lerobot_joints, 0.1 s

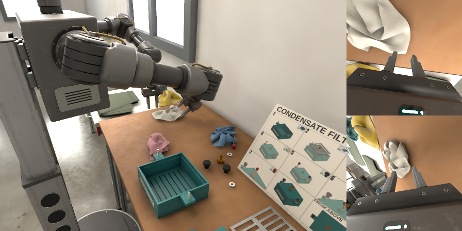R joints 70 8 -88 59 -53 13 -51, 581 45 907, -8 63 -78, 13 -76 -63, 41. L joints 91 24 -125 101 -56 -6 66, 484 208 883, 0 0 -100, -99 17 0, 37. Torso joints 830. Base. Camera -50 -816 1454, 48 73 -48, 83 -55 0
{"right_j1.pos": 70.2, "right_j2.pos": 8.5, "right_j3.pos": -88.2, "right_j4.pos": 59.5, "right_j5.pos": -52.8, "right_j6.pos": 13.5, "right_j7.pos": -50.8, "right_grip.pos": 37, "left_j1.pos": 90.5, "left_j2.pos": 24.1, "left_j3.pos": -124.8, "left_j4.pos": 101.3, "left_j5.pos": -56.0, "left_j6.pos": -5.9, "left_j7.pos": 65.5, "left_grip.pos": 34, "t1.pos": 830.3, "forward.pos": 0.0, "left.pos": 0.0, "turn_left.pos": 0.0}

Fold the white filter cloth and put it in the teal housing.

{"right_j1.pos": 69.2, "right_j2.pos": 7.8, "right_j3.pos": -87.1, "right_j4.pos": 57.8, "right_j5.pos": -52.1, "right_j6.pos": 13.0, "right_j7.pos": -48.5, "right_grip.pos": 37, "left_j1.pos": 90.0, "left_j2.pos": 23.7, "left_j3.pos": -124.7, "left_j4.pos": 100.5, "left_j5.pos": -55.7, "left_j6.pos": -6.0, "left_j7.pos": 65.2, "left_grip.pos": 34, "t1.pos": 830.4, "forward.pos": 0.0, "left.pos": 0.0, "turn_left.pos": 0.0}
